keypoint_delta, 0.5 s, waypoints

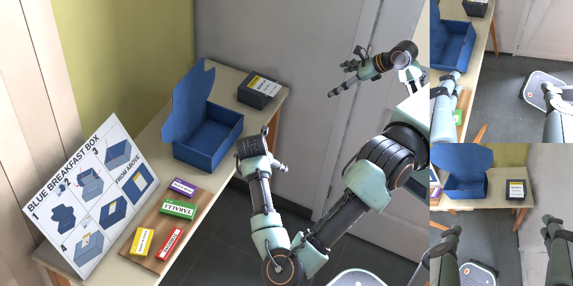R 420 1162 1343, -64 71 31, 44 0 90, 126, tips 0 -75 146, 12 74 147, -12 74 147. L 147 1203 1029, 18 82 55, 92 6 -39, 126, tips 0 75 145, 12 -74 147, -12 -74 147. Base. Camera 2248, 1 74 67, 100 -1 0

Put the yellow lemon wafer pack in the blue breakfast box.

R500589500500501500500501500 L500589500500499500500499500t500500500i500500500m500500500 B500500500
